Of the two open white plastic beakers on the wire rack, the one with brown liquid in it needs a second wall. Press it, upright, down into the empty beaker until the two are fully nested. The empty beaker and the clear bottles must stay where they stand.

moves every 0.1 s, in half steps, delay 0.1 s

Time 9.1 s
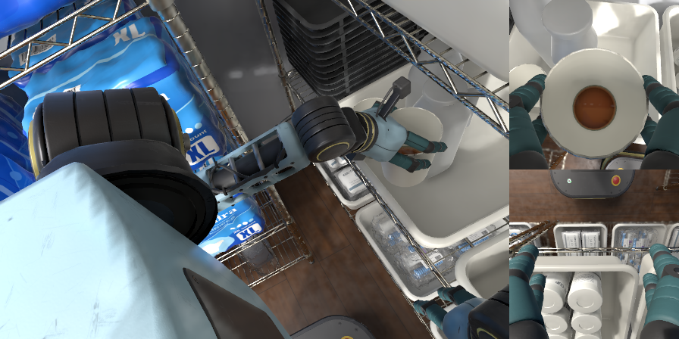C554 R527630255500600500460500592112t519434631i519566631m481566631r481434631e559582186 L526628338559572536552500414092t519553631i519446632m481449633r481551632e422602299

L458490609503466500500e508500516
L469490615502466501500e523508523
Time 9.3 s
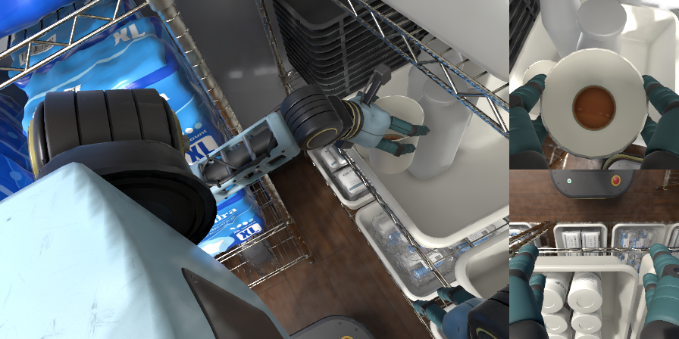C554 R527630255500600500460500592112t519434631i519566631m481566631r481434631e559582186 L522627347556572541559500419092t519553631i519446632m481449633r481551632e420600299

L482490618502468501500e537512534
R500500497 L492490618502470501500e545512543
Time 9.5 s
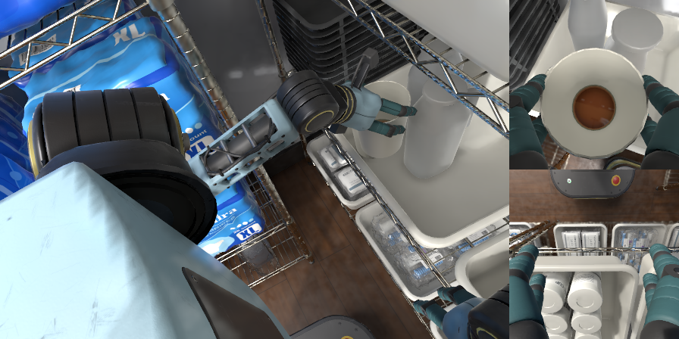C554 R527630255500600500460500592112t519434631i519566631m481566631r481434631e559581186 L519626357552572546567500425092t519553631i519446632m481449633r481551632e421601301

L499494608503478500500
L504500592
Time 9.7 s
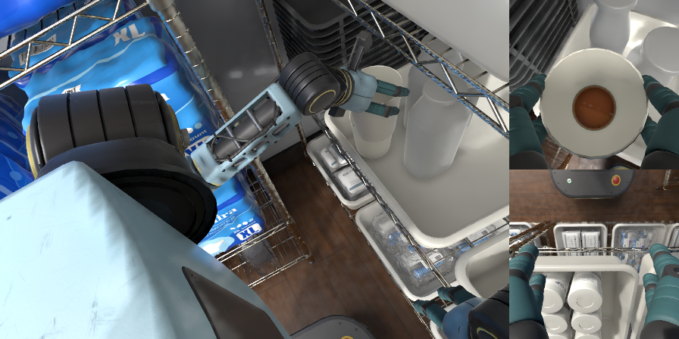C554 R528630255500600500460500592112t519434631i519566631m481566631r481434631e559581186 L519626367548572550572500431092t519553631i519446632m481449633r481551632e425602304

L507512566
L505524539
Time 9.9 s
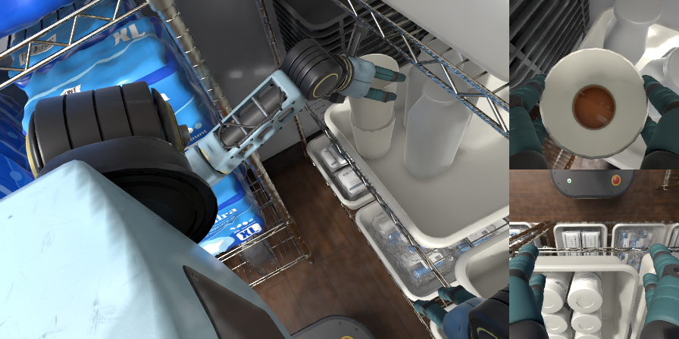C554 R528630255500600500460500592112t519434631i519566631m481566631r481434631e559581186 L519626375546572552575500433092t519553631i519446632m481449633r481551632e428602308

L504530518
L502528504
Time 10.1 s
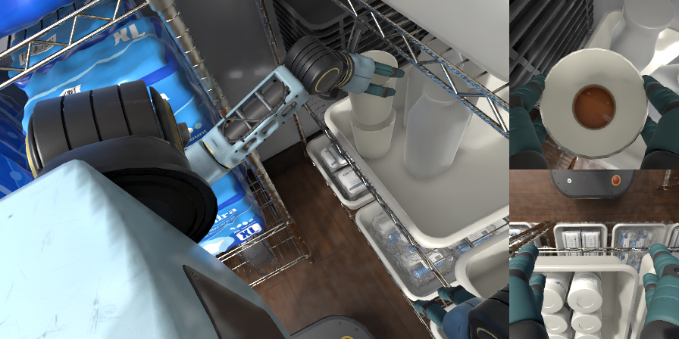C554 R528630255500600500460500592112t519434631i519566631m481566631r481434631e559581186 L520629378546572552575500434092t519553631i519446632m481449633r481551632e430602310

L501528498500500500500
L498530496
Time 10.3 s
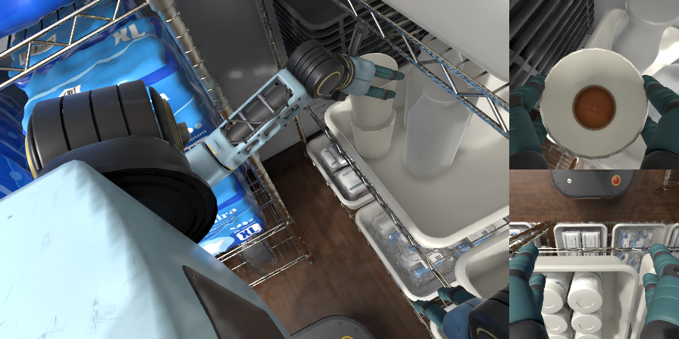C554 R528630255500600500460500592112t519434631i519566631m481566631r481434631e559581186 L520631379546572552575501434092t519553631i519446632m481449633r481551632e430603310

L498536496
L498542496e501504493
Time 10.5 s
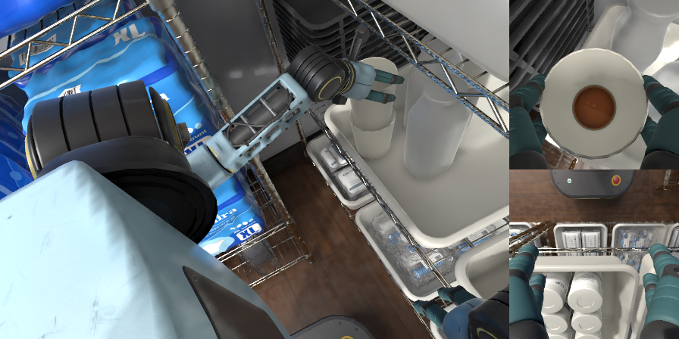C554 R528630255500600500460500592112t519434631i519566631m481566631r481434631e559581186 L520634378546572552575500434092t519553631i519446632m481449633r481551632e430603309

L500548497e502504494
L498550499t500492501m500509500e503504492
